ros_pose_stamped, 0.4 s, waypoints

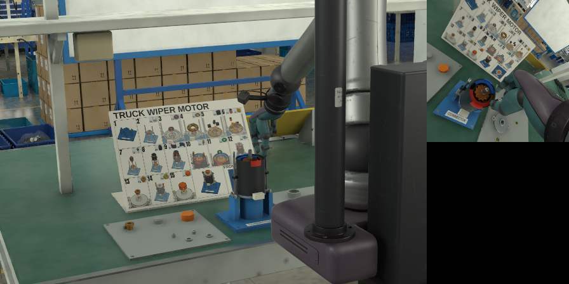R 563 -14 186, 4 -1 -100, 100 0 4, 11, tips 15 28 125, 15 66 126, 6 42 70, -10 41 63, -22 39 56. Base. Camera -1074 771 662, 90 -36 -24, -38 -93 -3
pose: {position: {x: 0.5631, y: -0.0140, z: 0.1862}, orientation: {x: 0.707, y: 0.707, z: 0.009, w: 0.018}}
gripper: {position: 0.0112}
thumb: {thumb_x: 0.0151, thumb_y: 0.0279, thumb_z: 0.1248}
index: {index_x: 0.0149, index_y: 0.0658, index_z: 0.1255}
middle: {middle_x: 0.0062, middle_y: 0.0423, middle_z: 0.0696}
ring: {ring_x: -0.0101, ring_y: 0.0405, ring_z: 0.0629}
little: {little_x: -0.0216, little_y: 0.0390, little_z: 0.0559}
base: {forward: 0.0000, left: 0.0000, turn_left: 0.000}

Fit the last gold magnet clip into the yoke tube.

pose: {position: {x: 0.5628, y: -0.0138, z: 0.1905}, orientation: {x: 0.707, y: 0.707, z: 0.009, w: 0.018}}
gripper: {position: 0.0133}
thumb: {thumb_x: 0.0151, thumb_y: 0.0259, thumb_z: 0.1248}
index: {index_x: 0.0148, index_y: 0.0671, index_z: 0.1255}
middle: {middle_x: 0.0062, middle_y: 0.0436, middle_z: 0.0740}
ring: {ring_x: -0.0100, ring_y: 0.0406, ring_z: 0.0653}
little: {little_x: -0.0207, little_y: 0.0389, little_z: 0.0592}
base: {forward: 0.0001, left: -0.0002, turn_left: 0.000}
